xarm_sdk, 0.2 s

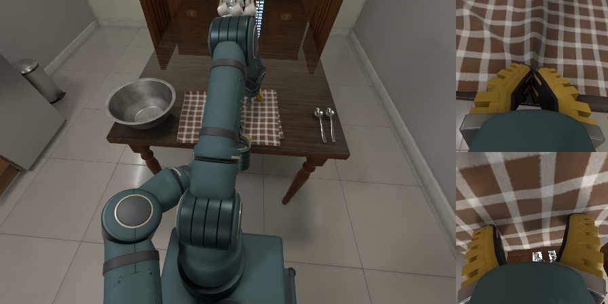R -23 -812 774, 2 -34 -94, 100 6 0, 71. L 9 -558 781, -1 -82 -57, -100 1 0, 0. Head -85 56. Camera 16 -71 1407, 5 -56 -83, -100 -9 0
right.set_servo_cartesian([-22.8, -812.1, 773.7, 180.0, 20.1, 93.1])
right.set_gripper_position(691)
left.set_servo_cartesian([8.7, -557.6, 780.6, -180.0, -55.1, -90.7])
left.set_gripper_position(3)
head.move(-85.1, 56.0)

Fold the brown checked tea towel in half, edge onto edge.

right.set_servo_cartesian([-22.9, -812.4, 773.5, 180.0, 20.1, 93.2])
right.set_gripper_position(682)
left.set_servo_cartesian([7.9, -559.7, 781.5, -180.1, -55.1, -90.6])
left.set_gripper_position(0)
head.move(-84.9, 55.9)
